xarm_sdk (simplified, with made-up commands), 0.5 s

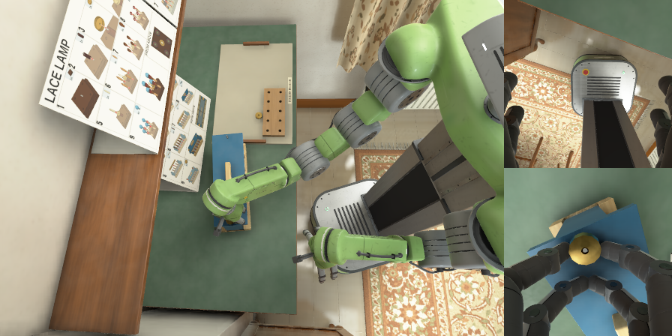R 605 -82 154, 2 -4 -100, 83 -56 4, 23, tips 18 -21 147, 18 18 146, -18 6 145, -18 -6 145. L 374 121 177, 1 -1 -100, 0 -100 1, 126, tips 18 74 147, 18 -74 147, -18 -74 147, -18 74 147. Base. Camera 514 168 1213, -2 -34 -94, -96 27 -8
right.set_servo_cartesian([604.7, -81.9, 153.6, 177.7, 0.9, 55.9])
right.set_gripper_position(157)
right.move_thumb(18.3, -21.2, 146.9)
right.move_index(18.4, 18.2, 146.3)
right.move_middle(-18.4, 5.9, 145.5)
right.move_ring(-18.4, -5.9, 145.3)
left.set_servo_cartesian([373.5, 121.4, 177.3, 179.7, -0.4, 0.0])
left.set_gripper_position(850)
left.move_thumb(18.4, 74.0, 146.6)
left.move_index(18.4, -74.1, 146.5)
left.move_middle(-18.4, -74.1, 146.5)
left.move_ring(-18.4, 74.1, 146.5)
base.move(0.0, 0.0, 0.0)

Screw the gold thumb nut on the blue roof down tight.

right.set_servo_cartesian([599.9, -73.1, 152.6, 180.0, -0.4, 54.0])
right.set_gripper_position(254)
right.move_thumb(18.5, -29.6, 146.3)
right.move_index(18.4, 26.6, 146.3)
right.move_middle(-18.4, 19.1, 145.7)
right.move_ring(-18.4, -19.0, 145.6)
left.set_servo_cartesian([374.0, 120.3, 177.3, 179.8, -0.4, 0.0])
base.move(0.0, -0.1, 0.0)
